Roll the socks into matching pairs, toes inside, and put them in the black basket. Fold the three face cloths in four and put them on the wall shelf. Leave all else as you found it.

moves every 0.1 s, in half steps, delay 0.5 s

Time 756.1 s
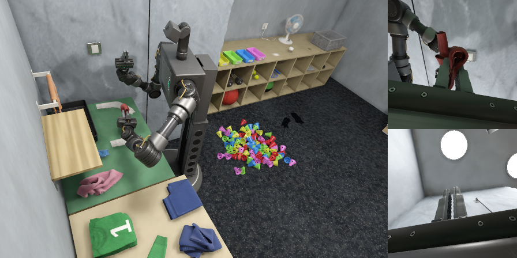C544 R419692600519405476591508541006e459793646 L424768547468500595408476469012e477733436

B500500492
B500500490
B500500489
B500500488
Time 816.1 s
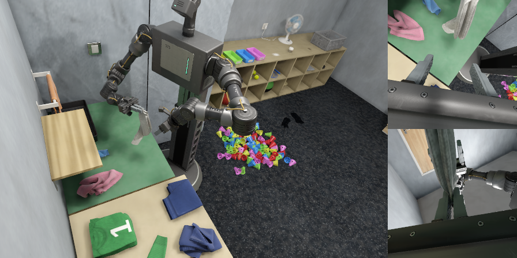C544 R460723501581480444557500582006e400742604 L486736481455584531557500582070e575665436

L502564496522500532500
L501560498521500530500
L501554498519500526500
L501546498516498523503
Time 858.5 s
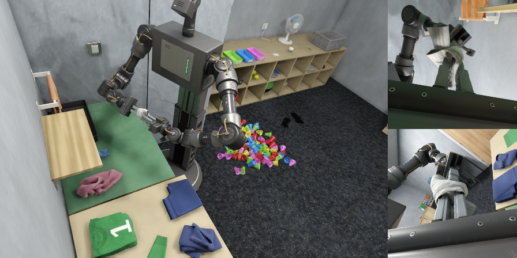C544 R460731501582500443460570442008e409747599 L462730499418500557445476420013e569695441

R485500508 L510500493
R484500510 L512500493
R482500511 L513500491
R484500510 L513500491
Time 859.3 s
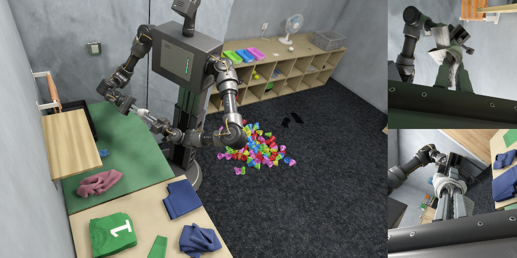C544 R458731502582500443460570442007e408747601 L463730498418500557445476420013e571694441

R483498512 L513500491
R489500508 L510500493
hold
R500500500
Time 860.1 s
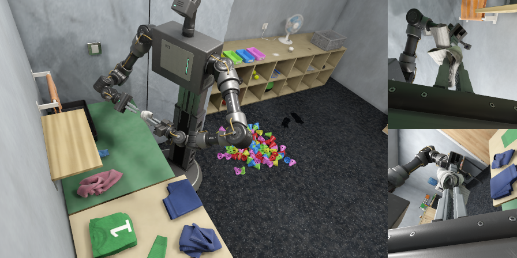C544 R451731507582500443459570442007e404745606 L468730495418500557445476420013e577692441

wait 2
R499498502500500500503 L500498500499500497500
R499496502498500499504 Le495488496
R496492503497500496500 L498500499496498494500
R494490504495500496500 L496500500496496489500
R492486507492502494500 L496500500496494485500
R491482509489502495504 L496500500495494482500
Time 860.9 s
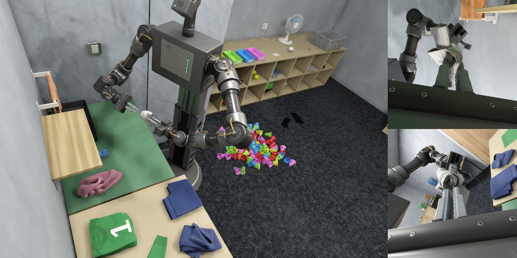C544 R451731507582500443459570442007e404745606 L468730495418500557445476420013e577692441

R490478511488502492500 L496500498493494481500
R489476510486502491500 L495498497492492479500
R488474512486504491500 L495498497491492476500
R485470513485504491503 L493500497491490472500
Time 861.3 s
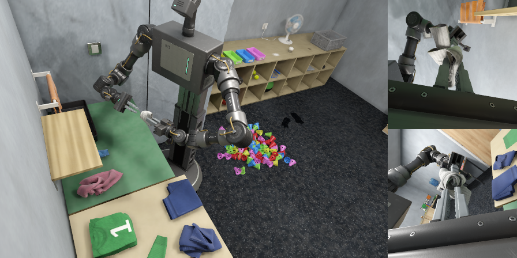C544 R451729507582498443461570441011e405745607 L468730495417504556445477420013e576689440

R486466516483502490500 L493500497489490471500
R484464515481502489500 L493500497490490469500
R483464517482504487500 L493498497490490469500e465438486
R483464517480504486504 L494500495489488466500
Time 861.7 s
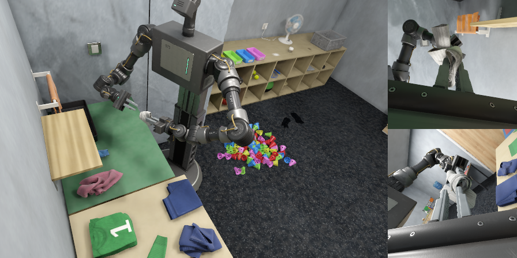C544 R449725509581489442463567436015e406745609 L467730494416517552446480418013e576684439

R483462518480504486500 L495500496487488465500
R483460518480504486500 L495500496488488464500
R483458518478504485500 L494500495488488464500
R483458518477504487503 L494500495488488464500
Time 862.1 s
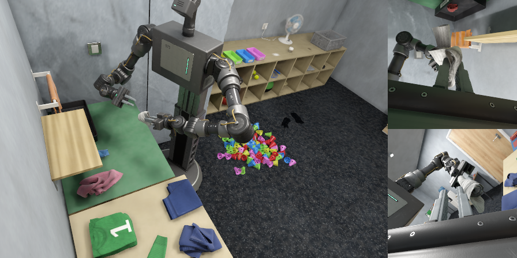C544 R446719512579477443466562429018e408746612 L466730494418537544448485416013e573676437

R482458520477504487500 L494500493488488464500
R484458521478504485500e529514498 L496500494488488464500e408402528
R484456521478504485500e531516495 L497500492489488466500
R486456520480504486504e532514493 L497500492489488466500
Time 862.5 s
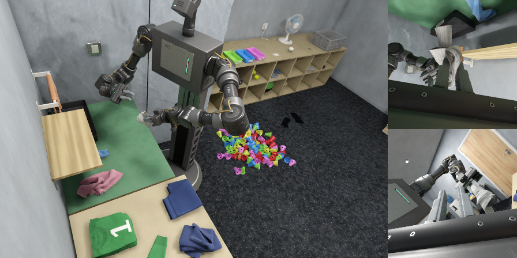C544 R443711515574462444469555422022e411748615 L465730493426558534452491413013e562662435

R486458520479504488500 L497500492489488466500
R487460518480504486500 L497500492488488468500
R487460518480504486500 L495500491489488473500
R487458518482504487505 L495502491488486479500
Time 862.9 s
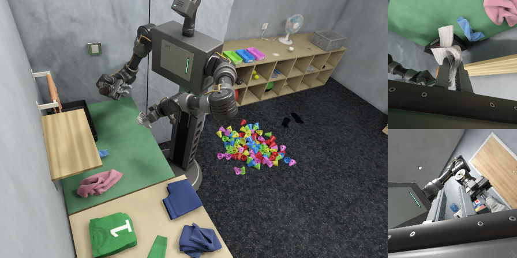C544 R439703519568448449471545415025e416750615 L464730491440577524457495410013e545644438

R489454519482506487500 L492504485483484490500
R489450519481510484500 L490506478477480498500e438476548
R491444520480512482500 L489508471471478502500e433476553
R489438524480512482505 L488512468468476503500e427484557
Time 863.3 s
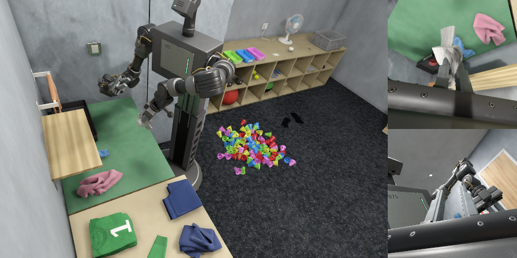C544 R436694523562435456473535410029e422752614 L463730490458590513464496407013e528629446

R488436525480512482500 L488516464470476504500e427496557
R486436525478512481503 L487516461470476504500e430508551
R487438523478512481500 L489516457470478504500e434528542
R488438521478510481503 L491518458470478504500e437542535
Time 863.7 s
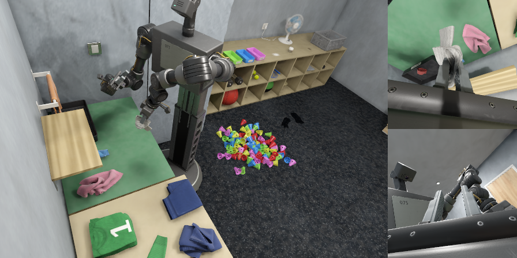C544 R433685527553424462471526408034e429754611 L461731487466594498473488404012e517623455

R491440520480510482500 L492516461471480504500e444546531
R491446520482510483500 L492514465474482503500e449550529
R492454518484508486500 L494512471477484502500e455540530
R494462517488508488505 L494512475481486502500
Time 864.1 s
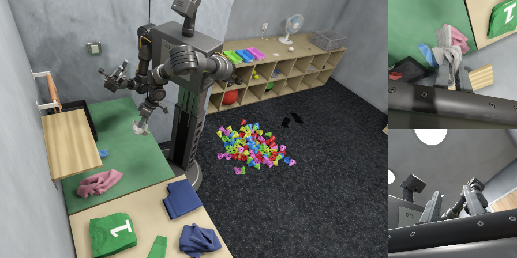C544 R431673532540413470466516407042e441757605 L459734479466590473489468406012e503622465

R497472512491506491500 L495508482487490500500
R497482507 L499506488491492500500
R499490502496500498500 L501502494
hold
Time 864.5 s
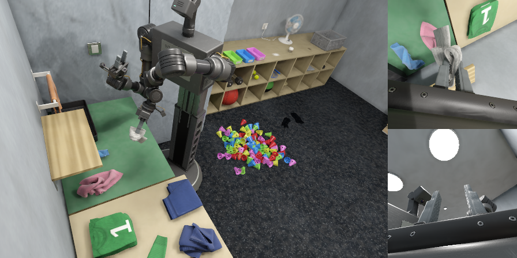C544 R429661536527406480461508408045e451757595 L457737472469583453502451413012e492630471

hold
hold
L500500500
L500500500497500501500
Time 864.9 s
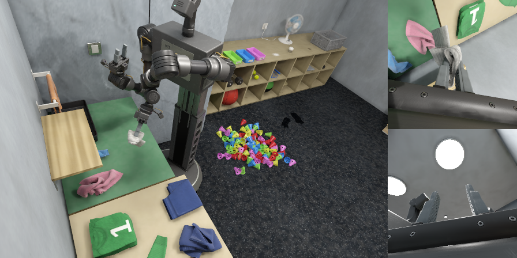C544 R428655538520403486458505409050e455757590 L456739468473577443509443419012e486635475

hold
hold
hold
hold
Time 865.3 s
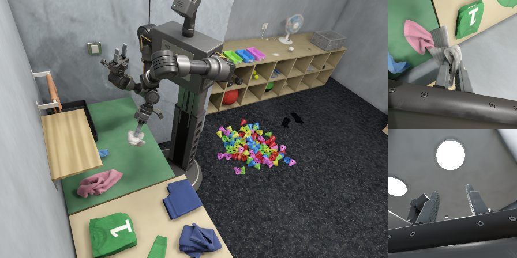C544 R428654538520403486458504409050e455757589 L456739467473577442509442419012e486635476

hold
hold
hold
hold
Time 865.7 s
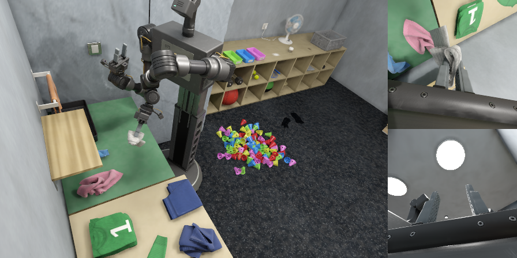C544 R428654538520403486458504409050e455757589 L456739467473576441509442419012e486636476

B500500498
B500500491
B500500480
R498500504 B500500468
L496500503 B500500458
R497500505500502500500 B500500449
B500500440
L499498502 B500500433
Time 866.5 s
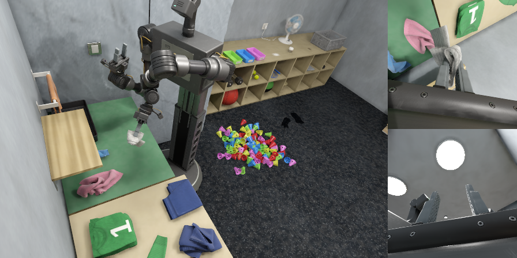C544 R427654539520403486457504410050e455757590 L455739468472576442508442419012e485636476

B500500428
B500500423
B500500420
R499500502 B500500417
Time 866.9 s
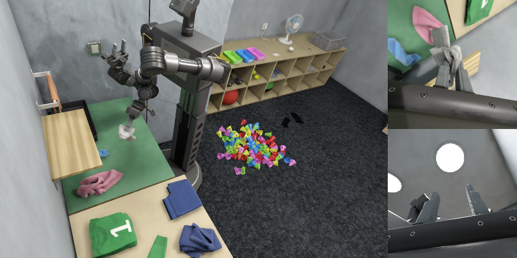C544 R422654552518403484445504417050e457757597 L440739477464576446498442419012e473636480

B500500418
R502500501 L500500500498502499500 B500500418
B500500421
B500500425
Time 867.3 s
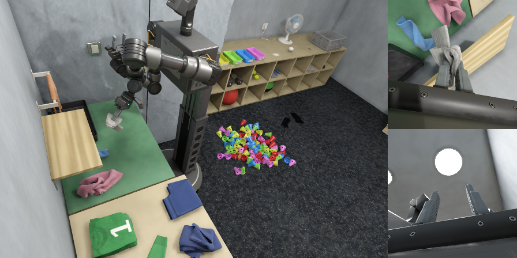C544 R418654572514403480428504430050e461757609 L420739496454576455481442421012e453636492

B500500431
B500500438
B500500445
L503500499501500498500 B500500454
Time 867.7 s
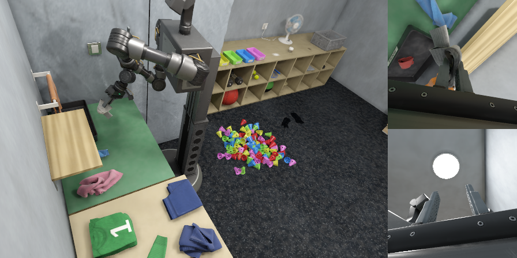C544 R419655596509403477414504450050e469757621 L402739521444576467462441429012e434636509

L502500496 B500500464
B500500474
R500500496 B500500485
R498500495 L502500496
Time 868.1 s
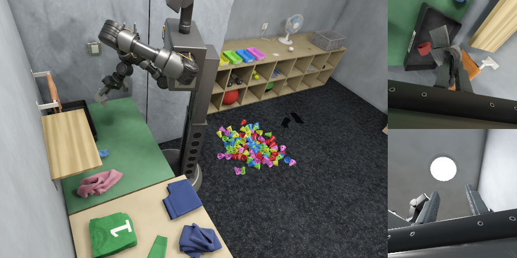C544 R424655615504403476406504467050e479757630 L392739545439576478449441437012e421636528

hold
hold
hold
hold
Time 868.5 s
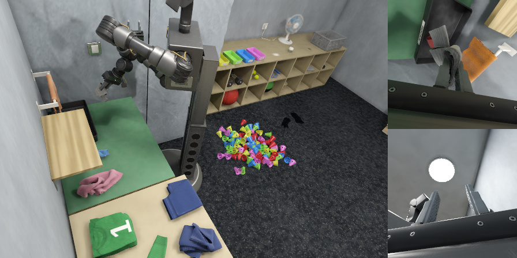C544 R428655624502403476403504477050e484757634 L389739557438577484443442442012e415636538

hold
hold
hold
R501508498e500508500 L500508500e500508500
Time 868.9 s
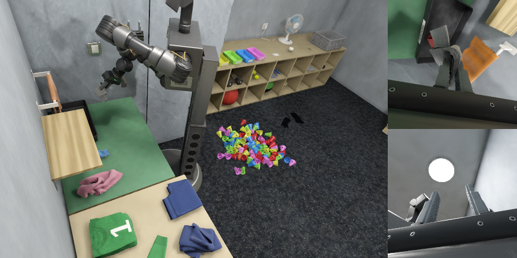C544 R427655623502403476403504477050e485757634 L390739557438577485442442443012e415636539

R500520500e500520500 L500520500e500520500
R500534500e500536500 L500534500e500534500
R499546502e502544501 L500546500e500546500
R500556500e505548503 L500556500e497556501
R500558500e507548503 L500558500e497558501
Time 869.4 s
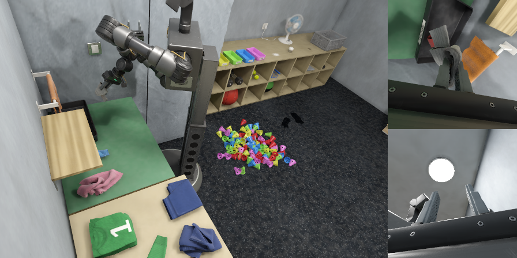C544 R427655623502403476403504477050e485757634 L390739557438577485442442443012e415636539

R501552498e504546502 L500552500e499552502
R500546500e500546500 L500546500e500546500
R500544500e498544499 L500542500e500544500
R500542500e498544499 L500542500e501542498
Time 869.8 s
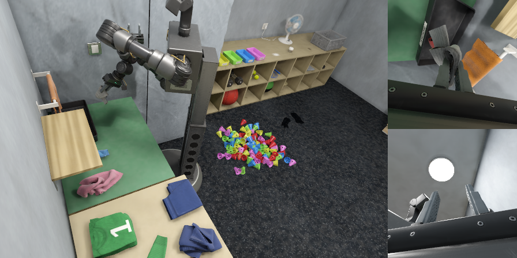C544 R428661623502403476403504477050e485763634 L390745557438577485442442443012e414642539

R500542500e498544499 L500542500e500542500
R500544500e500546500 L501544498e500544500
R500544500e500544500 L501542498e500544500
R500542500e500544500 L500542500e500542500
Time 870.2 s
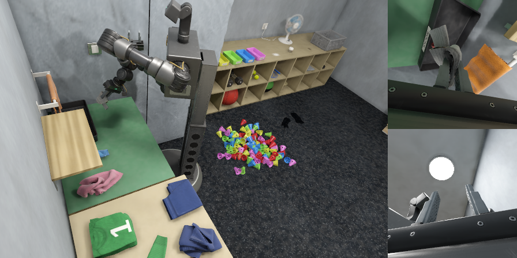C544 R427672623502403476403504477050e486772634 L389756557438577485442442443012e414652539

R500542500e500544500 L502542501e500542500
R500544500e500544500 L502544501e500546500
R501542498e500544500 L500542500e500544500
R501540498e498544499 L500540500e501540498
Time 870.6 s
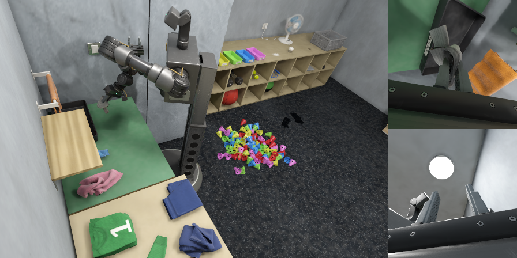C544 R427680623502403476403504477050e486781634 L389765557438577485442442443012e414661539

R500532500e493544497 L500532500e504534497
R502522501e490534498 L500522500e504522497
hold
hold
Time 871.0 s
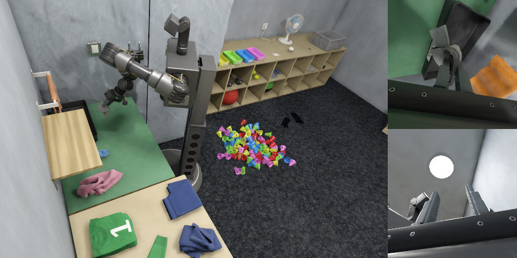C544 R427689623502403476403504477050e486790634 L390773557438577485442442443012e414670539

hold
hold
hold
hold
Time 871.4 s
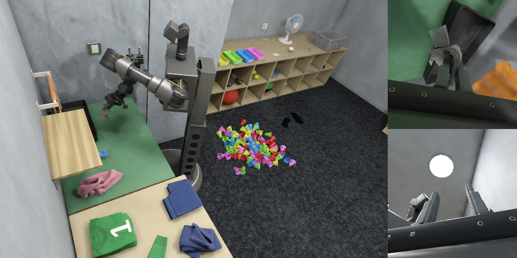C544 R427696623502403476403504477050e485798634 L389780557438577485443442443012e415677539

hold
R500500500
hold
hold
